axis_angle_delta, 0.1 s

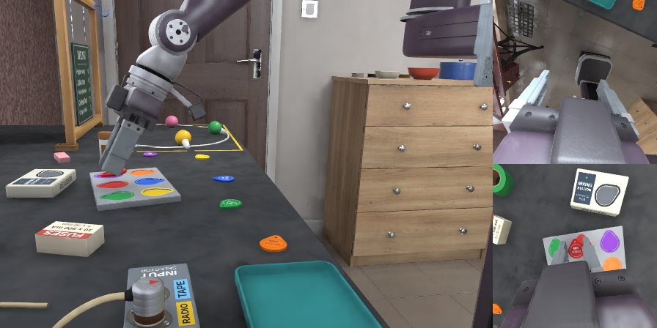R 714 -106 50, 45 7 -89, 13 -99 -1, 31. L 361 289 203, 0 0 -100, 0 -100 0, 94. Camera 704 541 207, -30 -92 -24, -95 31 2

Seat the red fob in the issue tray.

right position: 0.2 -1.1 -0.6; rotation: 0.16 -0.21 0.96 1.8; gripper: 2.3
left position: 0.0 0.0 0.0; rotation: 0.61 -0.79 0.02 0.1
